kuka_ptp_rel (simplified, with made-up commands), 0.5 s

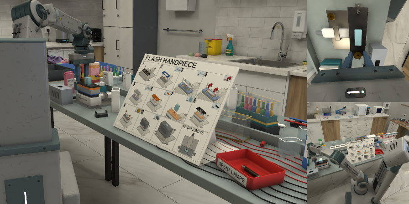R joints 2 34 -36 77 20 76 115, 576 -234 113, 0 1 -100, -44 90 0, 32. Torso joints 401. Base. Camera -893 -51 384, 91 -34 -25, -34 -94 2

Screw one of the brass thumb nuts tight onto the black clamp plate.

PTP_REL {A1 4.58, A2 -1.45, A3 7.74, A4 -0.29, A5 -4.67, A6 -0.67, A7 -31.96}
